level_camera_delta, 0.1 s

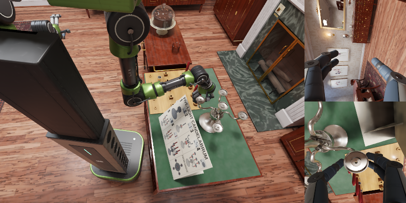R 321 804 520, 1 100 -1, -100 1 2, 49, tips 0 -33 145, 12 33 146, -12 34 147. L -560 585 925, -12 18 98, 2 98 -18, 80, tips 0 49 146, 12 -48 147, -12 -48 147. Base. Camera 1817, 2 85 53, 100 -2 0

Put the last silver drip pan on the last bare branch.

R501506497500500500486t500519495i500483496m500482496 L500500500500500500501t500500500i500500500m500500500 B500500500
